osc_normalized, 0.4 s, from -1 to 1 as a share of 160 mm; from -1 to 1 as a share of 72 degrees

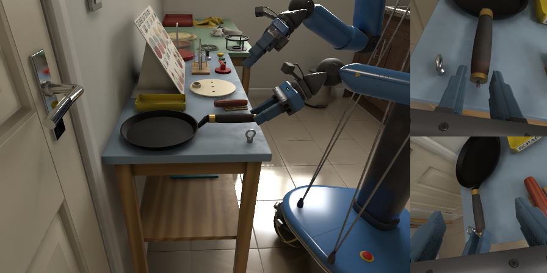R 464 -189 183, 80 15 -57, -27 -77 -58, 94. L 495 -73 50, 78 -26 -57, -32 -95 0, 32. Base. Camera 911 543 418, -33 -79 -52, -93 37 1

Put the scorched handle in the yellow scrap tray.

[0.000, 0.000, 0.000, 0.000, 0.000, 0.000, -1.00, -0.008, 0.002, 0.004, 0.000, 0.000, 0.000, 0.99, 0.000, 0.000, 0.000]
